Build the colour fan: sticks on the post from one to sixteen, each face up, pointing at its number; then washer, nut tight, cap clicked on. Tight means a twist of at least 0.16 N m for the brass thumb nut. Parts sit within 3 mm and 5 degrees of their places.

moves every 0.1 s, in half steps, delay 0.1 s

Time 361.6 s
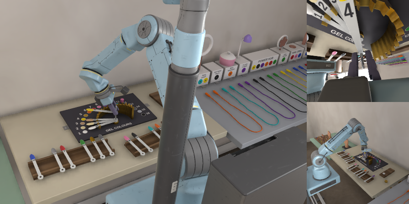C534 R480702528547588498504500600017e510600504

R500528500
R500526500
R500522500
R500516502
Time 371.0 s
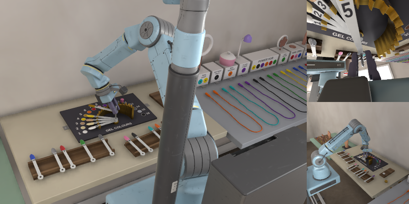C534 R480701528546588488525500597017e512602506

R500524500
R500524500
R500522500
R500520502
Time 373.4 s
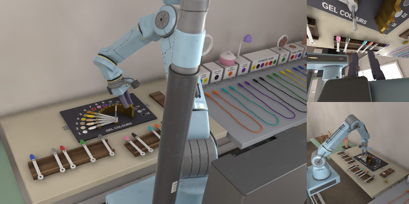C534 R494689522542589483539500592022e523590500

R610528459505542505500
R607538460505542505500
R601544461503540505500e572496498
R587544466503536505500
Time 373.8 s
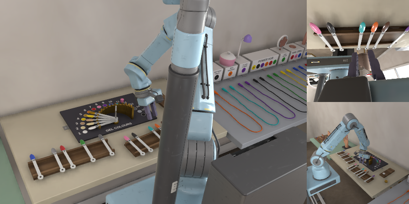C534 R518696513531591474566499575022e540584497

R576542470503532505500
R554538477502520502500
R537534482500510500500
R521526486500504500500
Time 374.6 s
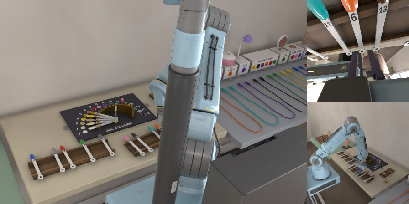C534 R535708505523593470580500560022e553587499

hold
R504502493
R509506486
R512510484500502500500
R511514488
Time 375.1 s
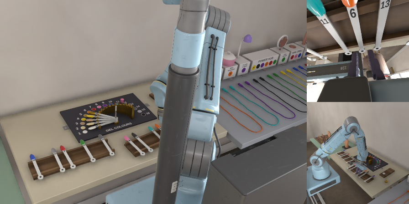C534 R536709504522593470580500560022e553587499

R508514492
R503510497
R500506500
hold
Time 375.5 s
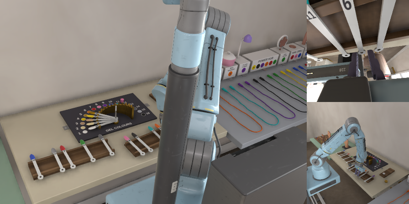C534 R537711502522593469581500559022e553589500

hold
R500500500502500500478
hold
hold
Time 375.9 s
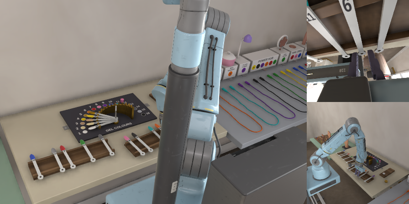C534 R537712502522593470581500559020e553589500

hold
hold
hold
R500488500
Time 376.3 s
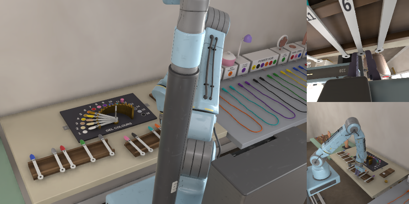C534 R537712502522593470581500559017e553589500

R496474501
R485456505500496500500
R468440513498490500500e495468466
R445428525498484500500e483468467
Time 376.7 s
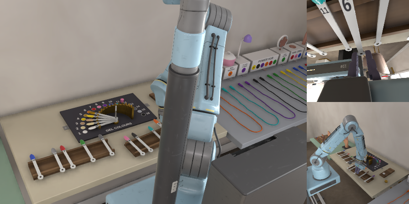C534 R535705503523593471579500561017e553585497

R423424534498478500500e467472472
R405436542500474500500e453488492
R391454548500474500500e444506510
R384478550498474500500e436526531
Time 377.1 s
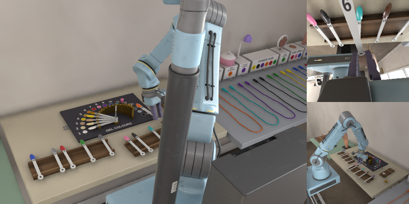C534 R518690511528593475568500573017e546579491

R382494552498472500500e430540540
R388500551500474500500
R395500547502478500500
R412502538500482500500
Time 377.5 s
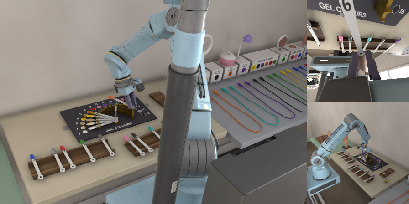C534 R493688522533592480553500585017e531587498

R434504530500486500500
R459508520
R479512510
R493514505
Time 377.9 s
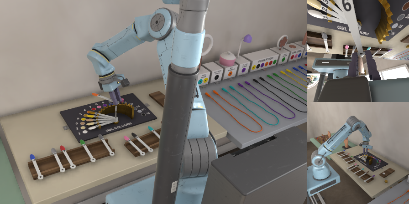C534 R480689528534592482545500589017e520594502

R498516502500498502500
R500512500
R502506500500500500500
R500502500
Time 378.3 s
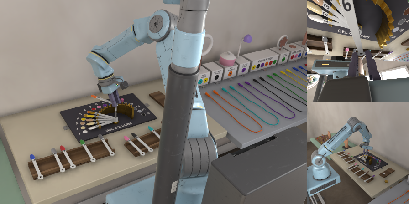C534 R480692528534592483545501589017e519596504

hold
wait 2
R500502500
R502504500
R502508500
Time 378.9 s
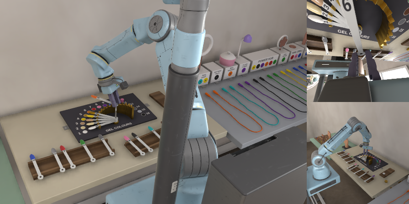C534 R479692528534592483545500589017e519596504

R500512500
R500518500
R500522500
R500520500e502514511
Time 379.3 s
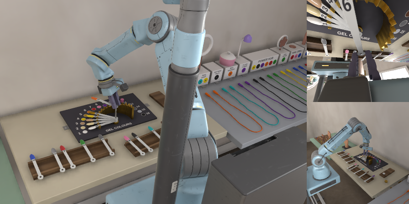C534 R480695528534592483545500589017e518597505

R500518500
R500514500
R500510500
R500504500
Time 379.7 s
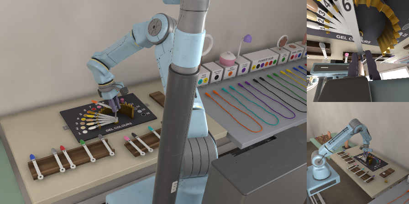C534 R480699528534592483545500589017e518600507

hold
hold
R500508500
R500516500
R500522500
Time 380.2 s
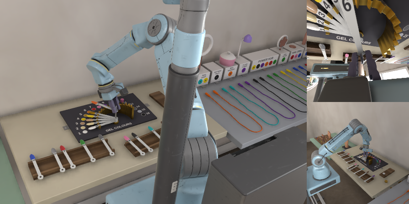C534 R480700528534592483545500589017e518601507

R500526500
R500528500
R500526500
R500520500
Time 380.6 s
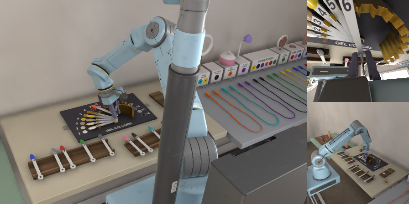C534 R480706528534592482545501589017e517604509

R500512500
R500506500
hold
hold
